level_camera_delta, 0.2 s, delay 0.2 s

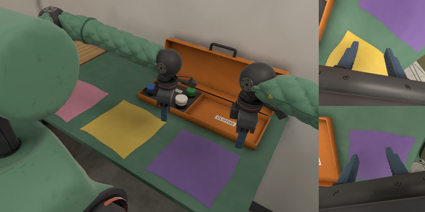R 252 548 532, 0 100 0, -28 0 -96, 55. L 31 594 698, -1 100 1, -22 0 -98, 53. Camera 714, 1 63 78, 100 -1 0

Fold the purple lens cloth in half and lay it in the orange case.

R475550476500528500494 L513511442499532500499
